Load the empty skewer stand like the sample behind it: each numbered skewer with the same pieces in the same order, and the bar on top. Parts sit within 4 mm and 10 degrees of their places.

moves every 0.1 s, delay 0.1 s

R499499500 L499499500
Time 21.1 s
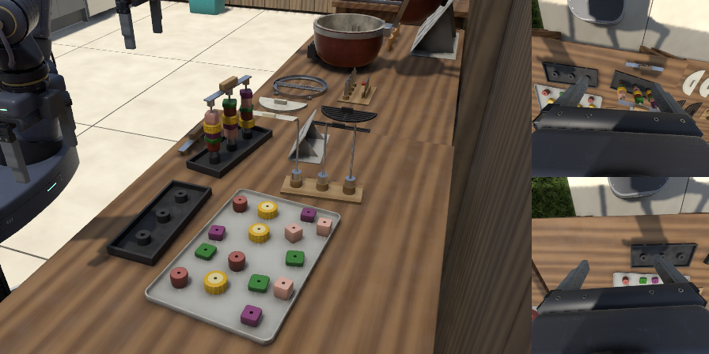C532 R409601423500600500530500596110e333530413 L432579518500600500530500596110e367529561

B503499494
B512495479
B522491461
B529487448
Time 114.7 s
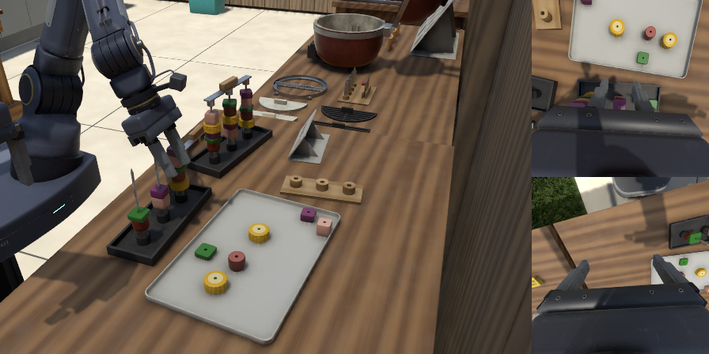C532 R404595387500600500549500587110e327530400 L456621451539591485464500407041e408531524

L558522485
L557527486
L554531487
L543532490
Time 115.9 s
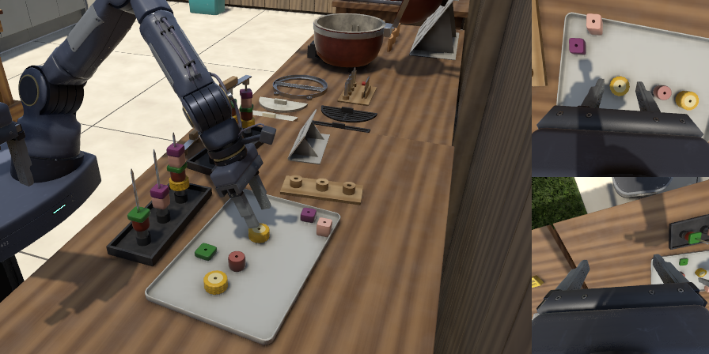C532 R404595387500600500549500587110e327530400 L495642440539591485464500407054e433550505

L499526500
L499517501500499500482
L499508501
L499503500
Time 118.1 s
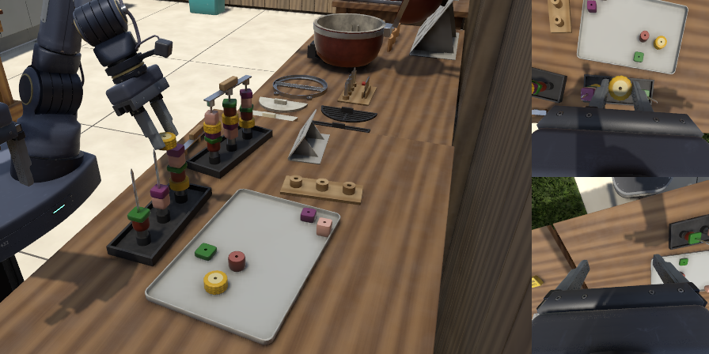C532 R404595387500600500549500587110e327530400 L450606453540591485465500406039e401529530

L489509503
L496509501
L499503501
hold
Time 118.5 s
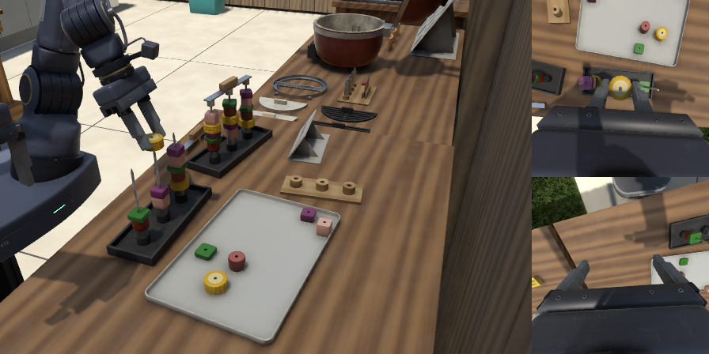C532 R404596387500600500549500587110e327530400 L446608454539591485465500406039e399529532

hold
L499507501
L500516501
L500527501
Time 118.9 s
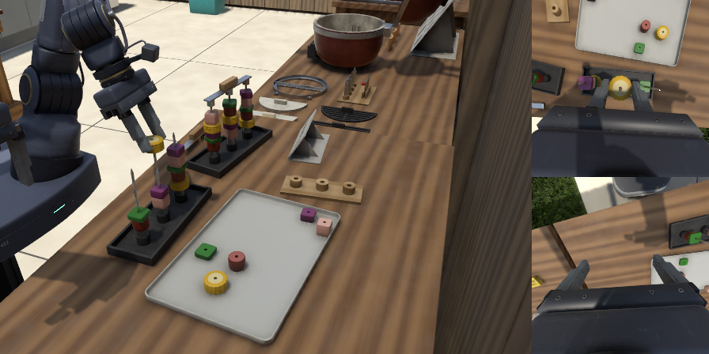C532 R404595387500600500549500587110e327530400 L446611454539591485465500406039e399529532

L499535500
L498538500
L499537501
L499526501
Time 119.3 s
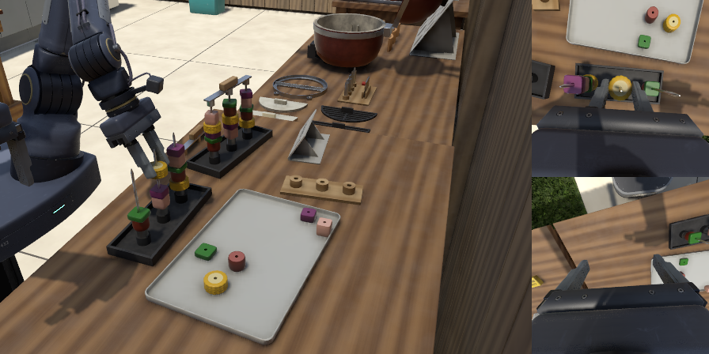C532 R404595387500600500549500587110e327530400 L446624454539591485465500406039e404530527

L499514501
hold
hold
L499499500
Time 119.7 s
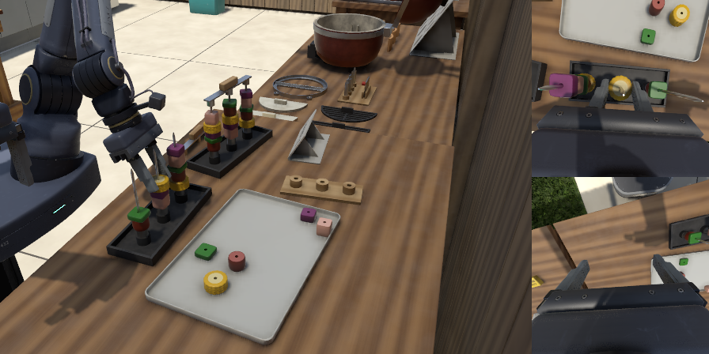C532 R404595387500600500549500587110e327530400 L446632454539591485465500406039e407531523

hold
L499499500500500500515
hold
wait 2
L500500501
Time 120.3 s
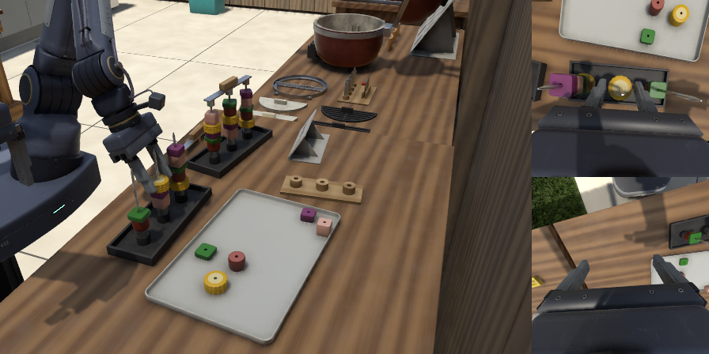C532 R404595387500600500549500587110e327530400 L446632454539591485465500406054e407531523

hold
L500497501
L501484499
L506472494
L518473484
